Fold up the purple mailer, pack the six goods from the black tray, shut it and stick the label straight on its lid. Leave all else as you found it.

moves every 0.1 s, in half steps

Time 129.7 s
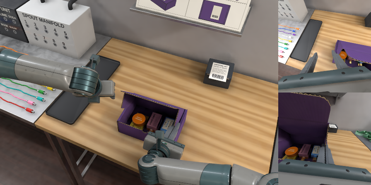C547 R527704399539536585590502457002e574654308 L459680418503586551600496501063e373611385

L559384493452430485503e604466477
L577414490461432474500e594484486
L592442490470430462500e582498494
L603466490477430454500e567506499
L610478490481430451500e554510500
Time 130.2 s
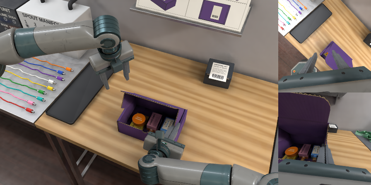C547 R527704399539536585590502457002e574654308 L475663417502597525586486549066e391607381

L614484490484430448500e545510501
L612486489486432449500e540508501
L601494485487438452500e527508502
L582502479488448461500e516506502
L545524469489464478500e511508504
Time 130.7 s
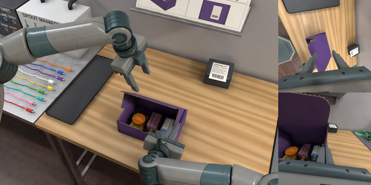C547 R527704399539536585590502457002e574654308 L495661415522595521551471581066e398607381

L512544460488480497500e515510506
L492564460483490515500e533520509
L487574467479496526500e556532510
L491582479474498533500e580546511
L497586490473498534500
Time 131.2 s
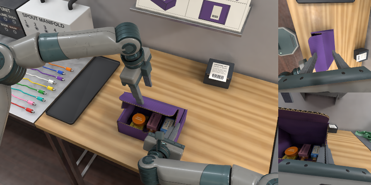C547 R527704399539535585590502457002e574654308 L497672408514598511540484590066e405611382

L502584505480498529500
L508582518488498519494
L512572529499500508500
R496498499 L513560531507500499500
L510540523
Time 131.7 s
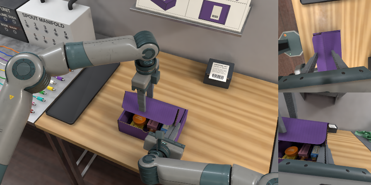C547 R528704399540536584590502456002e574654308 L499686411501600501541498591061e417621384

L503524514508500497500
hold
hold
L497504503503500499497
hold
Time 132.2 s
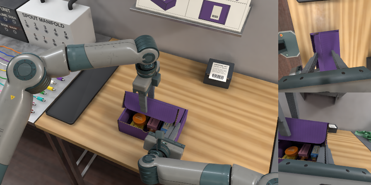C547 R528704399540536584590502456002e574654308 L500689413502600504540495591060e416621385

hold
hold
R496498499500498500510
hold
hold
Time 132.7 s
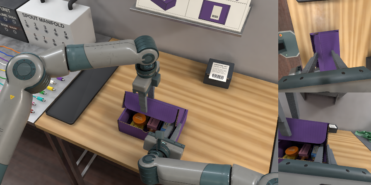C547 R527704399540536585590502457012e574654308 L500689413503600505540494591059e416621385

hold
R491498485497500501500
R480498459490500503500
R468496435485500505500
R460496422481498505500
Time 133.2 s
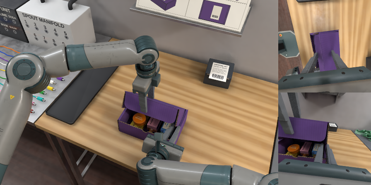C547 R525704394539539583590502457012e574652308 L500689413503600505540494591059e416621385

R472496431481494505500
R493498454483488506500
R513498477485482505500
R527498492487478506500
R525498497490480504500e544488423
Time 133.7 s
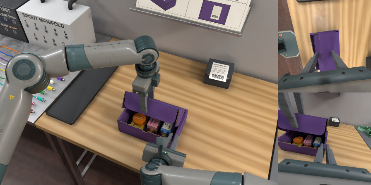C547 R524704385530550581594500465012e579649299 L500689413503600505540494591059e416621385

R516498498
R505498498497492501500
hold
hold
hold
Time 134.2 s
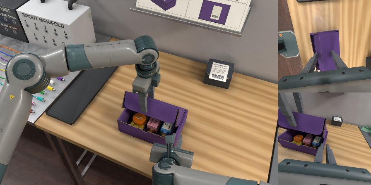C547 R527704385524553581596500471012e583647292 L500689413503600505540494591059e416621385

hold
hold
R497498501
hold
hold
R496500500
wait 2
R498498499
R500498500500500500488
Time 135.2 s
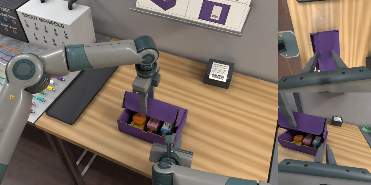C547 R526704385524553581596501471012e583648293 L500689413503600505540494591059e416621385

R503500508
R507506514
R507516516
R504524510 L496504500503500499500
R500522504 L493516497512502496500
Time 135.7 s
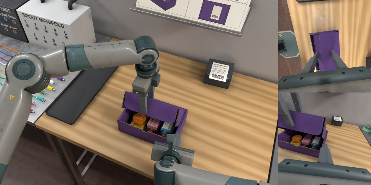C547 R528705388524553582596501471000e583649293 L500689413503600505540494591059e416621385

L489532491523504492500
L487544488530504489500e455474499
L486550486534504486500
L486550486532502485500
L488548487529502486500
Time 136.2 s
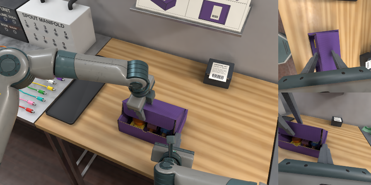C547 R528706388524551582596501471000e583651293 L498697410512596527540471587059e408616385

L490542487527502487500
L495542485523502490500e511444457
L490534487510502496506e530428437
L488522487491500505500e531452454
L486512486471500514504e519504497
